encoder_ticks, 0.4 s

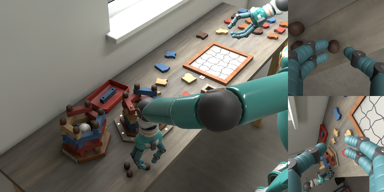R joints 94 87 -103 124 34 -5 -123, 488 -166 198, 56 66 -51, -33 -39 -86, 28, tips 0 -23 146, 12 22 147, -12 22 147. L joints 71 101 -95 103 -83 53 -98, 343 514 33, 0 1 -100, -40 -92 -1, 24, tips 0 21 145, 12 -20 146, -12 -20 146. Torso joints 478. Base. Camera -150 1027 924, 54 -54 -65, -71 -70 0
3117,3043,876,3460,2433,1989,648,28,0,-23,146,12,22,147,-12,22,147,2856,3192,966,3225,1099,2650,937,24,0,21,145,12,-20,146,-12,-20,146,478,0,0,2048

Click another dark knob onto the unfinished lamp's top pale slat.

3116,3042,876,3459,2433,1989,648,28,0,-23,145,12,22,147,-12,22,147,2837,3172,962,3212,1089,2628,944,13,0,15,146,12,-15,147,-12,-15,147,478,0,0,2048
